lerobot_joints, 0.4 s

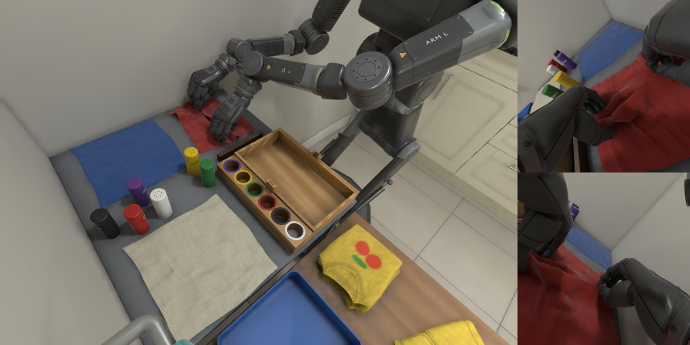R joints 2 17 1 92 34 -34 -19, 512 -287 31, 40 7 -91, 90 16 41, 0, tips 18 53 119, 22 60 126, 4 54 124, -13 53 122, -28 54 109. L joints 53 -16 -89 49 17 -73 90, 482 -151 15, 0 0 -100, -98 -18 0, 43, tips 16 -23 124, 21 -81 125, 4 -81 125, -12 -81 122, -28 -84 109. Torso joints 397. Base. Camera 755 425 608, -37 -50 -78, -86 50 8
{"right_j1.pos": 1.6, "right_j2.pos": 17.5, "right_j3.pos": 1.1, "right_j4.pos": 91.9, "right_j5.pos": 33.5, "right_j6.pos": -34.1, "right_j7.pos": -18.6, "right_grip.pos": 0, "right_thumb_x.pos": 17.6, "right_thumb_y.pos": 52.8, "right_thumb_z.pos": 118.9, "right_index_x.pos": 22.5, "right_index_y.pos": 60.2, "right_index_z.pos": 125.6, "right_middle_x.pos": 3.7, "right_middle_y.pos": 54.1, "right_middle_z.pos": 123.6, "right_ring_x.pos": -12.9, "right_ring_y.pos": 52.6, "right_ring_z.pos": 121.8, "right_little_x.pos": -27.6, "right_little_y.pos": 54.5, "right_little_z.pos": 109.3, "left_j1.pos": 53.4, "left_j2.pos": -15.9, "left_j3.pos": -89.3, "left_j4.pos": 49.5, "left_j5.pos": 17.2, "left_j6.pos": -72.6, "left_j7.pos": 90.4, "left_grip.pos": 45, "left_thumb_x.pos": 15.6, "left_thumb_y.pos": -23.1, "left_thumb_z.pos": 123.9, "left_index_x.pos": 20.5, "left_index_y.pos": -80.9, "left_index_z.pos": 125.4, "left_middle_x.pos": 3.7, "left_middle_y.pos": -80.8, "left_middle_z.pos": 124.9, "left_ring_x.pos": -12.1, "left_ring_y.pos": -81.2, "left_ring_z.pos": 121.8, "left_little_x.pos": -27.8, "left_little_y.pos": -84.0, "left_little_z.pos": 109.2, "t1.pos": 397.1, "forward.pos": 0.0, "left.pos": 0.0, "turn_left.pos": 0.0}

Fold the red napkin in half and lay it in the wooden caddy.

{"right_j1.pos": 1.7, "right_j2.pos": 17.5, "right_j3.pos": 1.1, "right_j4.pos": 91.8, "right_j5.pos": 33.6, "right_j6.pos": -34.1, "right_j7.pos": -18.7, "right_grip.pos": 0, "right_thumb_x.pos": 19.2, "right_thumb_y.pos": 69.7, "right_thumb_z.pos": 108.9, "right_index_x.pos": 20.2, "right_index_y.pos": 41.5, "right_index_z.pos": 117.6, "right_middle_x.pos": 4.3, "right_middle_y.pos": 48.5, "right_middle_z.pos": 120.8, "right_ring_x.pos": -12.9, "right_ring_y.pos": 52.6, "right_ring_z.pos": 121.8, "right_little_x.pos": -27.5, "right_little_y.pos": 54.4, "right_little_z.pos": 109.3, "left_j1.pos": 53.2, "left_j2.pos": -16.1, "left_j3.pos": -89.2, "left_j4.pos": 48.8, "left_j5.pos": 17.8, "left_j6.pos": -72.3, "left_j7.pos": 89.9, "left_grip.pos": 72, "left_thumb_x.pos": 15.1, "left_thumb_y.pos": -3.5, "left_thumb_z.pos": 124.5, "left_index_x.pos": 21.4, "left_index_y.pos": -88.1, "left_index_z.pos": 125.2, "left_middle_x.pos": 3.7, "left_middle_y.pos": -87.8, "left_middle_z.pos": 125.8, "left_ring_x.pos": -12.1, "left_ring_y.pos": -86.2, "left_ring_z.pos": 121.7, "left_little_x.pos": -27.7, "left_little_y.pos": -88.5, "left_little_z.pos": 109.2, "t1.pos": 397.0, "forward.pos": -0.1, "left.pos": 0.0, "turn_left.pos": 0.0}
